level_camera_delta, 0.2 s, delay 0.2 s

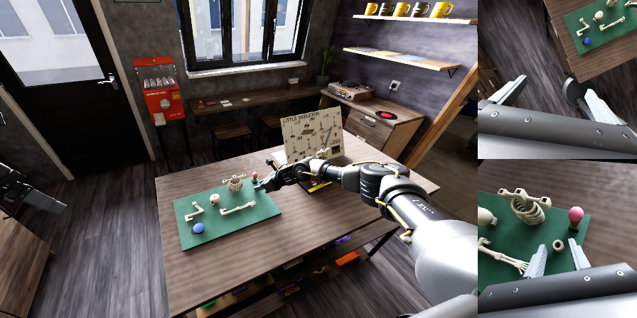R 98 671 624, -53 74 40, 60 0 80, 41. L -394 290 229, 7 96 25, 97 0 -26, 110. Base. Camera 732, 0 63 78, 100 0 0

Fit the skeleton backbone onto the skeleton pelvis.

R492529504500500501500 L500500500 B500500500
